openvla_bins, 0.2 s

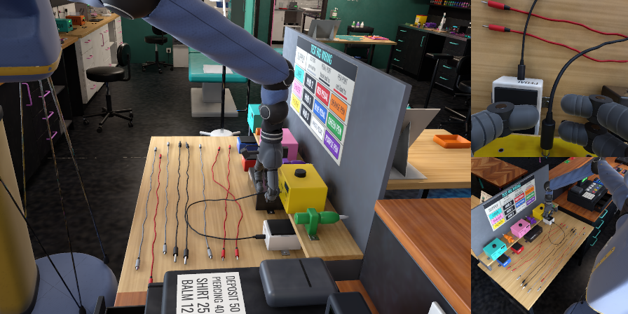R 93 112 1107, -4 90 43, -15 -43 89, 20, tips 0 -22 158, 15 20 160, -15 20 161. Base. Camera 1501, 5 -90 -43

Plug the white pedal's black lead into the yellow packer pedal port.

128 128 127 128 128 128 34 128 128 128 128 128 128 128 128 128 128 128 128
